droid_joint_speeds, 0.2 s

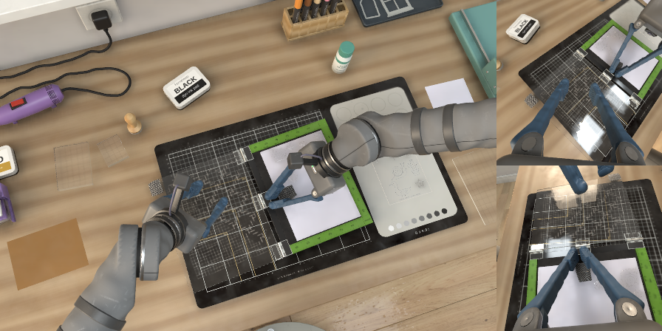R joints 88 61 -127 102 -56 29 -81, 481 -234 787, 15 63 -76, 97 -24 -1, 4. L joints 61 19 -79 89 -129 59 -21, 556 -118 842, 20 -61 -77, -95 -31 0, 44. Camera 345 -25 1768, 22 -20 -95, -61 -79 3

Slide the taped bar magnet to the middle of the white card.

[-0.02, 0.01, 0.03, 0.00, -0.03, 0.01, 0.02, 0.94, 0.00, 0.00, 0.00, 0.00, 0.00, 0.00, 0.00, 0.65]
